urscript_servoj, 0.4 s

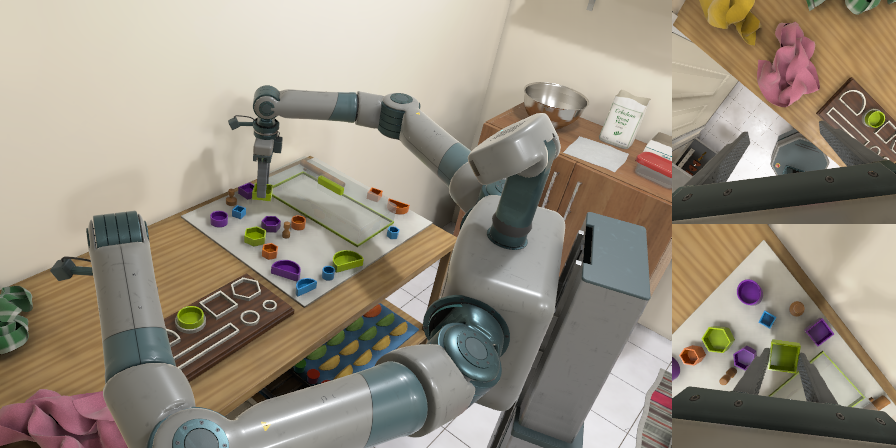R joints 93 47 -94 72 92 -89 5, 710 -421 83, 0 0 -100, 33 -94 0, 51. L joints 111 59 -94 106 104 -100 76, 553 368 226, -1 0 -100, 48 -88 0, 128. Torso joints 639. Base. Camera 86 917 1023, 23 -78 -58, -93 -36 11
servoj([1.6199, 0.8232, -1.6328, 1.2541, 1.6064, -1.5499, 0.0933]) # right
rq_move(154) # right
servoj([1.9321, 1.0310, -1.6438, 1.8444, 1.8179, -1.7489, 1.3262]) # left
rq_move(0) # left
set_torso([0.639])
set_base([0.000, 0.000, 0.0000])

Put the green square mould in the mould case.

servoj([1.6571, 0.7611, -1.6337, 1.4573, 1.6300, -1.5742, 0.5217]) # right
rq_move(174) # right
servoj([1.9313, 1.0310, -1.6442, 1.8443, 1.8173, -1.7479, 1.3260]) # left
set_base([0.000, 0.000, 0.0004])
